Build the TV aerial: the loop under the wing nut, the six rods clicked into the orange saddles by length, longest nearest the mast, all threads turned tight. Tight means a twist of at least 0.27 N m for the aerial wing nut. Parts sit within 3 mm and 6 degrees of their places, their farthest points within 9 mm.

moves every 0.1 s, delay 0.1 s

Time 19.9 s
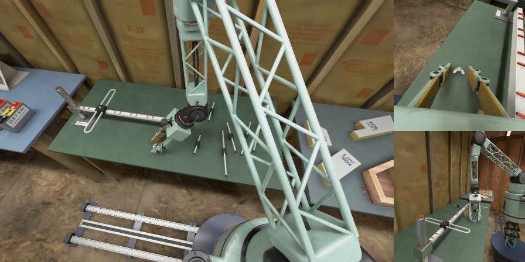C557 R449693358436577492487500599056e503511365

R500500500500500500460
R500500500500500500460
R500500500500500500490
R500500500500500500490
R500500500500500500490
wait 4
R500493500
R500486500
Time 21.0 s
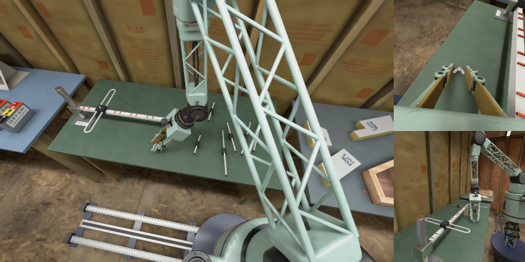C557 R449693358436576492487500599038e503510365

R500481500502498500500
R499482500504496500500
R498481500506494501500
R498481501508492501500
R496480502511489501500
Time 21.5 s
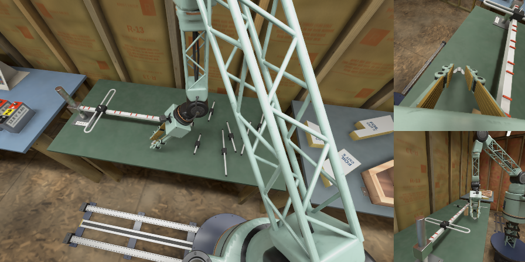C557 R449684358436577493481493598038e505500358

R495480503512487501500
R493480504513486502500
R492481505514486502500
R490482506514486502500
R488483507514486502500
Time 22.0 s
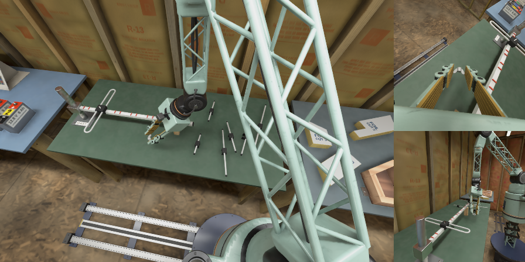C557 R445674360436576496459470586038e505491350

R486485509514486502500
R485487509514486502500
R484488510514486502500
R484489510514486502500
R483490510514486502500
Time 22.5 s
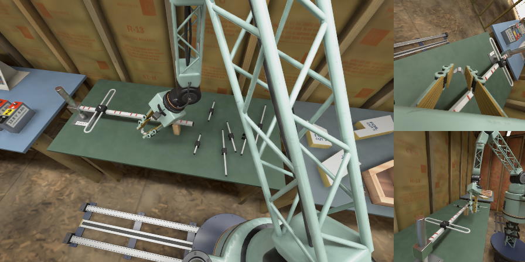C557 R438667364434575498441450563038e503487345

R483490511514487502500
R483490511514487502500
R484490510515487502500
R483490510515486502500
R483490510514486502500
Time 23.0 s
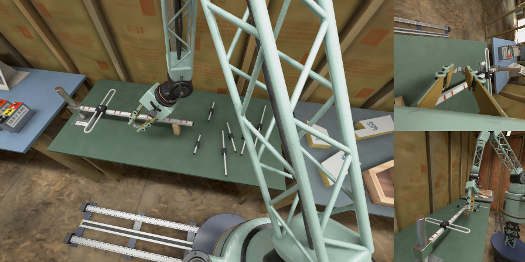C557 R429662369433574500430436532038e501485342

R484490511514487502500
R483490511514487502500
R483490510514486502500
R483490510514486502500
R484490510514486503500
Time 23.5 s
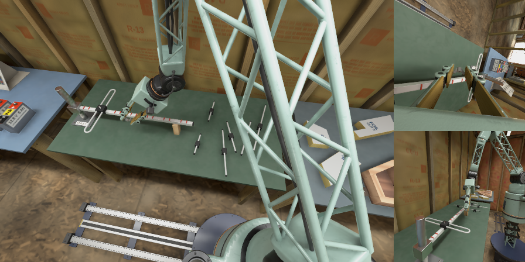C557 R420657375431572501428431497038e499484340

R484490510514487503500
R483490511514487502500
R483490511514487502500
R483491511515486502500
R483491510514486502500
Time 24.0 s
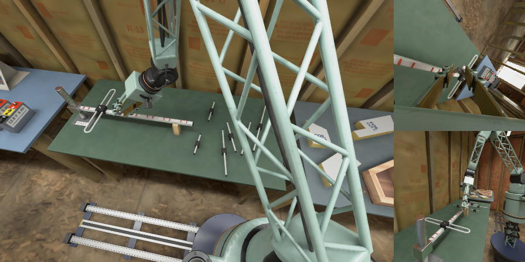C557 R413652380429570501434433466038e497484339

R482491510514486502500
R482492510514487502500
R482493511514487503500
R482494511514487503500
R483494512514486502500
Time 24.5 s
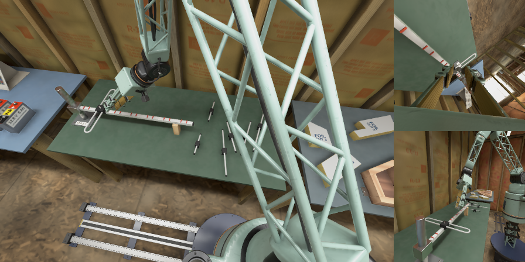C557 R403647385426568499451445432038e494486339

R482495511515486502500
R482495511515487502500
R482496511514487503500
R482498512514487502500
R481500512514486502500
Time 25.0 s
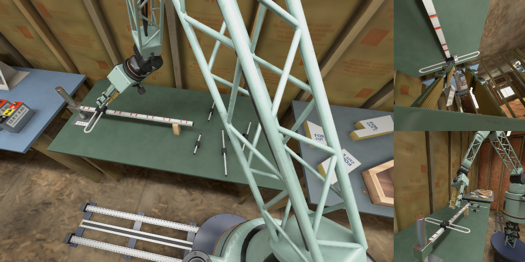C557 R393645391425566497472464411038e491490341

R481502511514487502500
R482503511515487503500
R483506510514487503500
R485509509513488502500
R488512508511490502500
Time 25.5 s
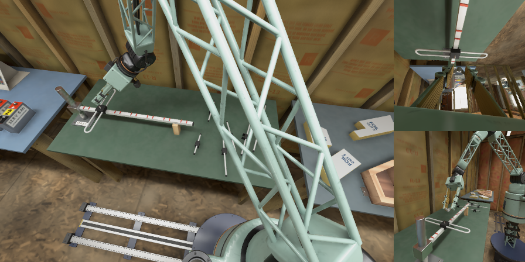C557 R384647397424565494497487401038e486497345

R492514506509492502500
R495516504507495501500
R497517503505497501500
R498516501
R499514501
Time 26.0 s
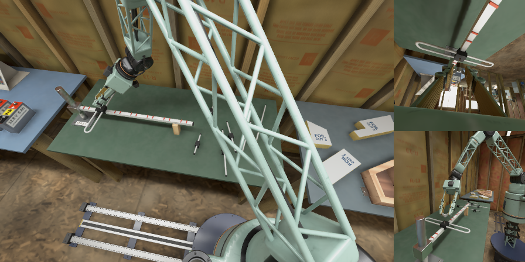C557 R380655399423564493509500400038e482504349

R500508500500500500500
hold
hold
R500499500500500499500
R500500500
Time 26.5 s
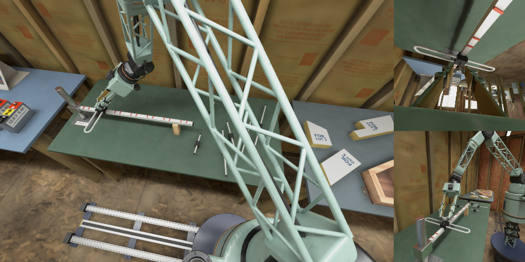C557 R380658399423564493509500400038e482506350

hold
hold
R499502500
R499504500500500501500
R499506500
R500505500
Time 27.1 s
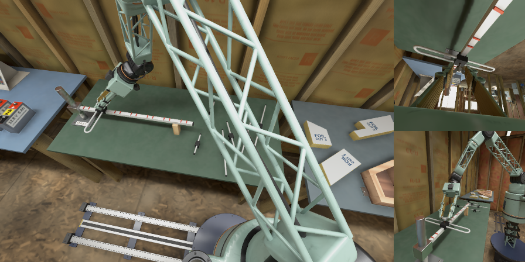C557 R380659399424564493509500400038e481507351

R500504500
R500503500
R500503500
R500503499
hold
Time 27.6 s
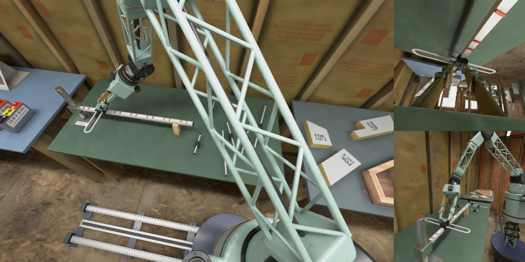C557 R380661399423564493509500400038e481508352

hold
hold
R500500500500500500513
R500500500500500500500
hold
